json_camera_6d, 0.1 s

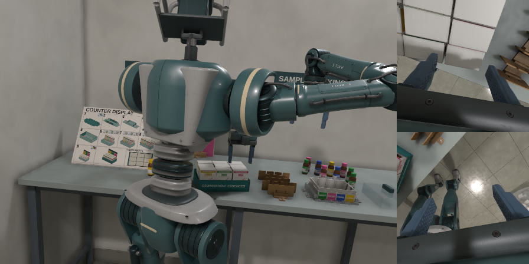R 367 -32 922, -8 97 21, 82 18 -54, 90. L 176 119 1151, -7 98 21, 99 4 15, 77. Base. Camera 482, 7 -97 -21
{"right": {"position": [0.367, -0.032, 0.922], "rotation": [0.566, -0.130, 0.814, 0.821, 0.181, -0.542], "gripper": 0.090}, "left": {"position": [0.176, 0.119, 1.151], "rotation": [-0.136, -0.214, 0.967, 0.988, 0.038, 0.147], "gripper": 0.077}, "base": [0.000, 0.000, 0.000]}

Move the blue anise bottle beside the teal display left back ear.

{"right": {"position": [0.367, -0.032, 0.922], "rotation": [0.566, -0.130, 0.814, 0.821, 0.180, -0.542], "gripper": 0.090}, "left": {"position": [0.143, 0.098, 1.182], "rotation": [-0.110, -0.213, 0.971, 0.992, 0.044, 0.122], "gripper": 0.053}, "base": [0.000, 0.000, 0.000]}
